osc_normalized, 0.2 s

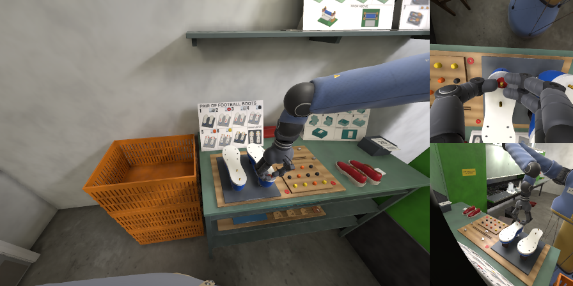R 588 -52 126, 0 0 -100, -47 88 0, 9, tips 0 -18 159, 15 14 160, -15 14 160. Base. Camera 136 27 639, 72 29 -64, 37 -93 0

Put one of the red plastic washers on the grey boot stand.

[-0.004, -0.002, 0.011, 0.000, 0.000, 0.000, 1.00, 0.000, -0.007, 0.001, 0.000, 0.000, 0.000, 0.000, 0.000, 0.000, 0.000, 0.000, 0.000]
